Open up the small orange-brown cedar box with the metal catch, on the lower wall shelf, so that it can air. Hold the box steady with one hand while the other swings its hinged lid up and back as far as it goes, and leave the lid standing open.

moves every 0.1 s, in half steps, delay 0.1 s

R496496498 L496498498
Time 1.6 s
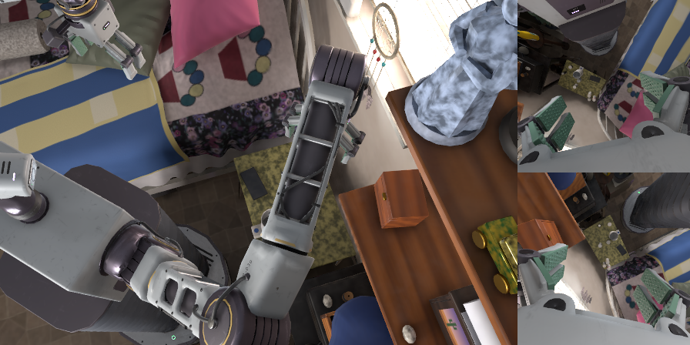C568 R526689342500600499412501548112e488658252 L419672383500600500412500548112e322643386

R486506492501504503500
R470520483501510507500
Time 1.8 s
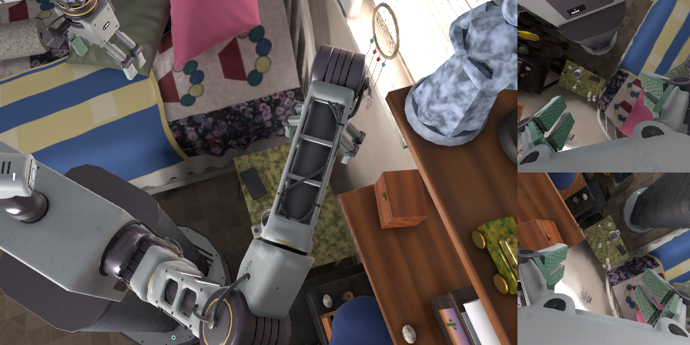C568 R525690342500600499413500549112e488659251 L420672383500600500412500548112e323643386

R457536468503520512500
R449546456505528518500
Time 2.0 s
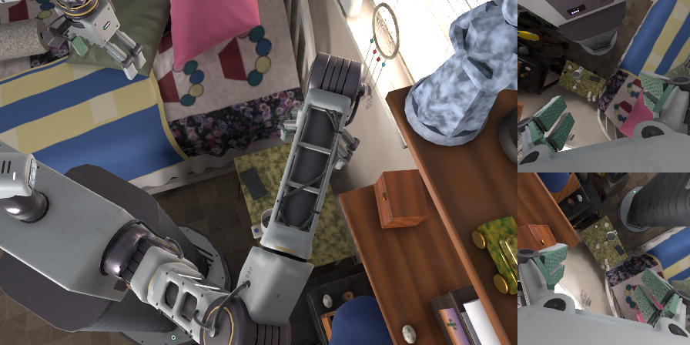C568 R521694339496600501417496555112e488662247 L420672383500600499412500548112e323643386

R447550451508532523500e497544436
R454548450506534527500e481532437
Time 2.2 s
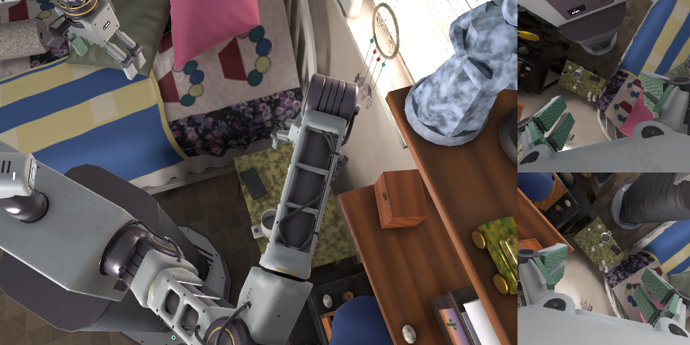C568 R516700334488599505424488564112e488667239 L420672383500600499412500548112e323643386

R461544450506536527500e473526442
R469542452508540527500e469530441
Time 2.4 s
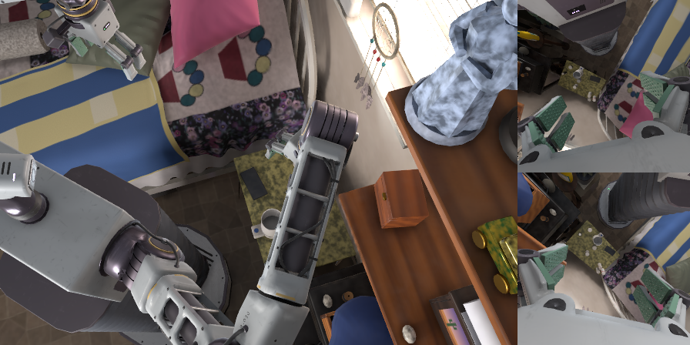C568 R512705328479597510435479573112e484670232 L420672382500600500412500548112e323643386

R481538448508544532500e465532441
R497532446507546534500
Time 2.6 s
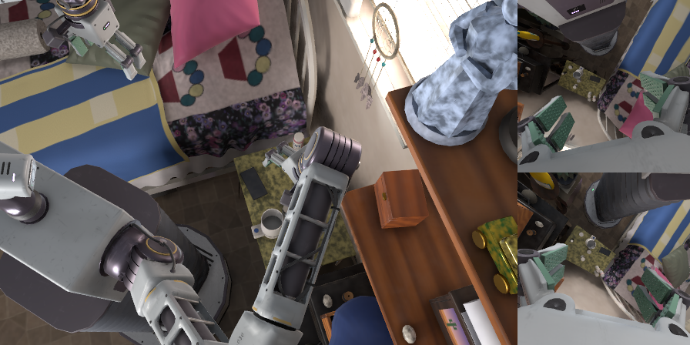C568 R510710323471594517451469582112e480673225 L419672383500600499412500548112e323643386

R510526448507548534500
R524518449507548534500e472530459
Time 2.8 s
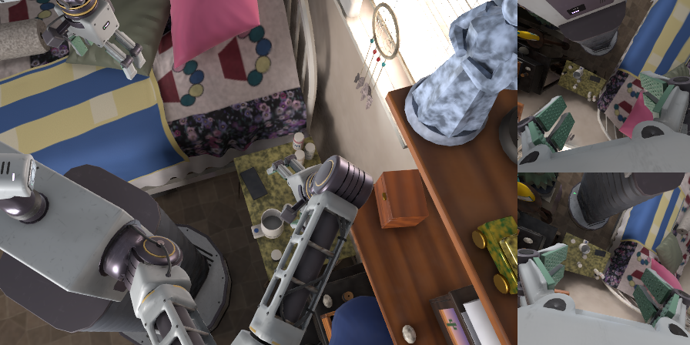C568 R510713319465590524465463586112e478675222 L419672383500600499412500548112e323643386

R538510453509548534500e493556460
R549504458510548533500e511576464
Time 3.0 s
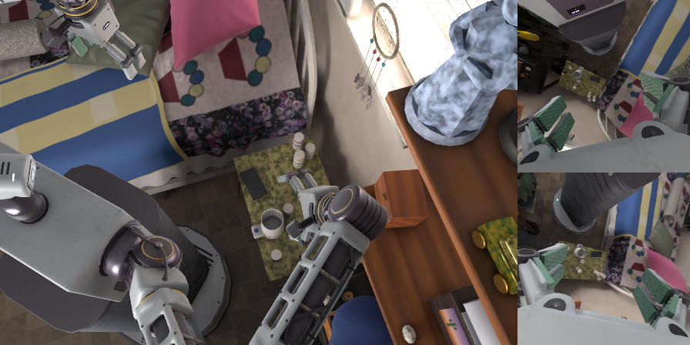C568 R515715312458583537492456589112e474682215 L419672383500600499412500548112e323643386

R559502460507548534500e517580470
R563500464507548534500e518578478
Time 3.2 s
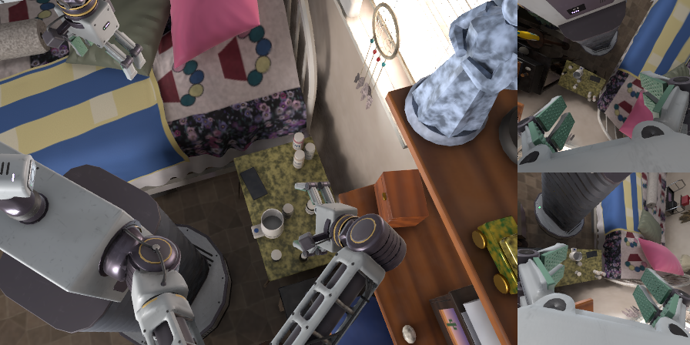C568 R519715309456577546509453588112e474686213 L420672382500600500412500548112e323643386

R569498467507548534500e520574485
R574496471510550533500e520574489
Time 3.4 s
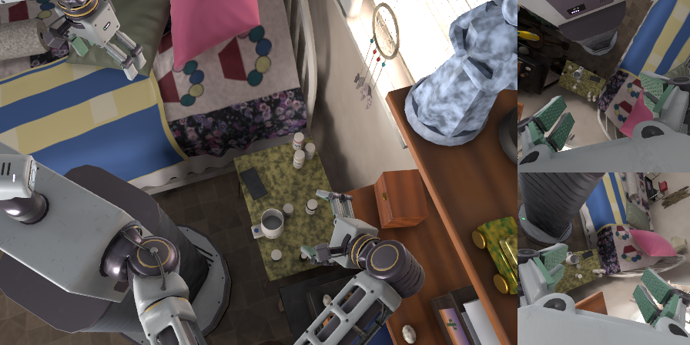C568 R529716305456568559536453581112e477698210 L420672383500600500412500548112e323643386

R577496473510550533500e520574494
R577498474510550533500e520570498
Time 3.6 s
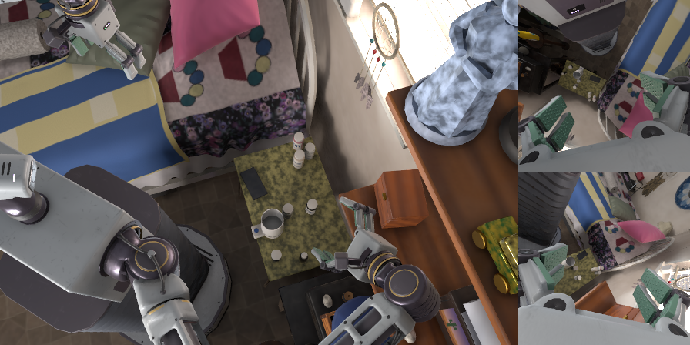C568 R535716302459562567551455573112e478702209 L420672383500600499412500548112e322643386

R578502477509550534500e519566502
R576506481510550533500e514566502
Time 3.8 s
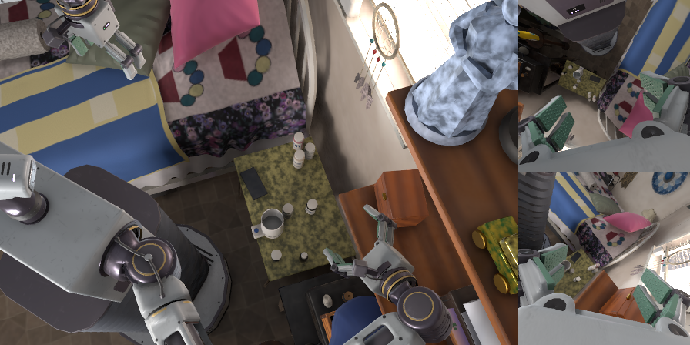C568 R546716299466553578573463557112e480713208 L420672383500600500412500548112e322643386

R573514484508548532500e510562502
R565518485508550532500e498552499 Le507500499
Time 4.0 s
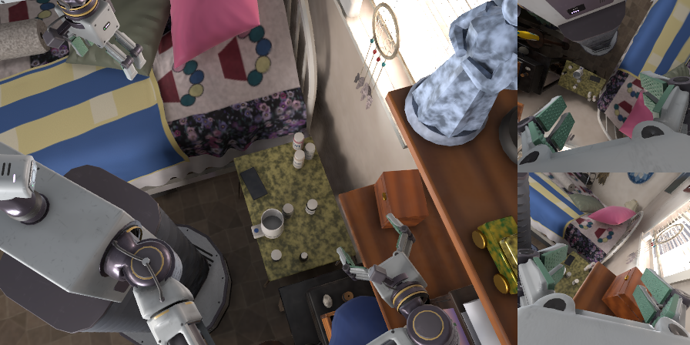C568 R553717298473548584583469545112e481717208 L420672383500600500412500548112e322643386

R558528486510550533500e484540491
R549530487511548531500e477534488
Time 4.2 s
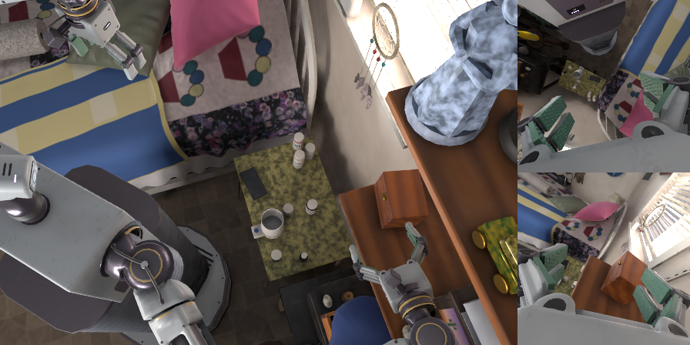C568 R560720296483542589594479528112e481723208 L420672383500600500412500548112e322643386

R535536489508542527500e476538490
R523532492506536522500e474528489
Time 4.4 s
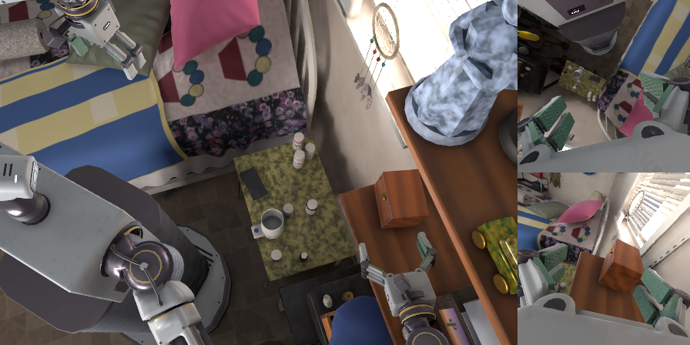C568 R566725295496537593599492508112e477729207 L419672383500600500412500548112e322644386

R513528495505528518500
R506522496502518510500
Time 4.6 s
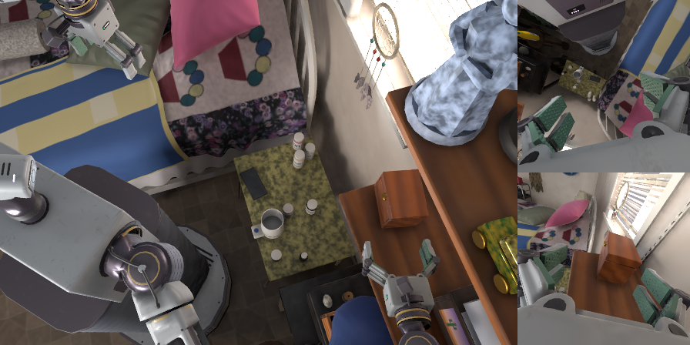C568 R568729295503535594600499497112e474730205 L420672382500600500412500548112e322643386

R501506498
hold
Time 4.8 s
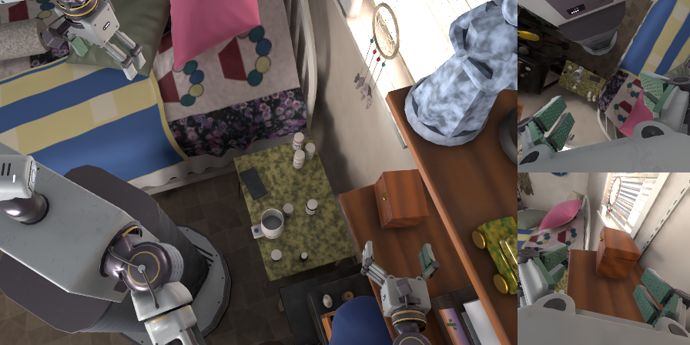C568 R569730294506534594600500494112e473731205 L419672383500600500412500548112e322643386

R496496498500500500500
hold
R502504505
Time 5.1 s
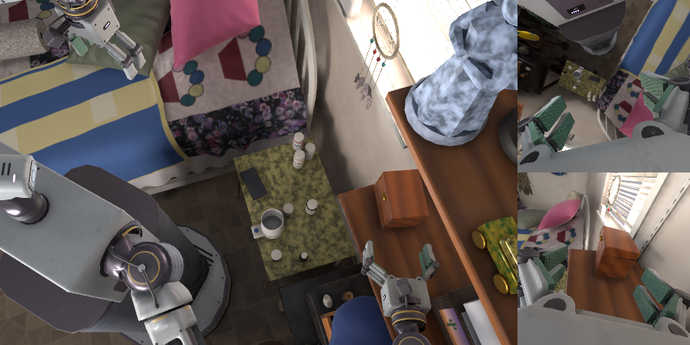C568 R569730294506534594600500494112e473730205 L420672383500600500412500548112e323643386

R512518518
R522530529
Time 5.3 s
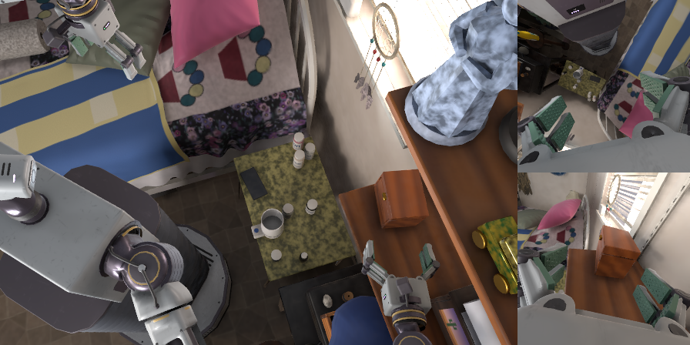C568 R569731295506534594600500494112e473730205 L419672383500600500412500548112e323643386

R527536533
R526536535
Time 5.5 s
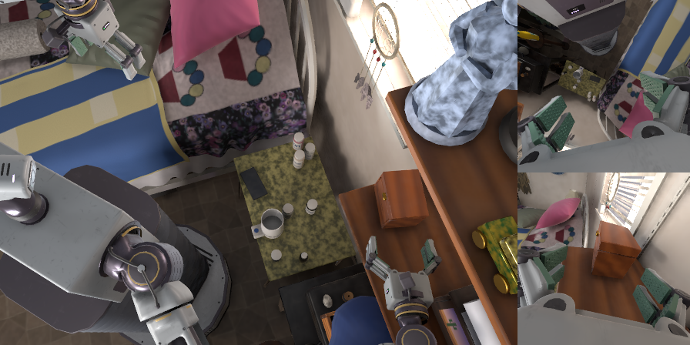C568 R573737300505534594600500494112e478731207 L420672383500600500412500548112e323643386

R525534537
R518526543
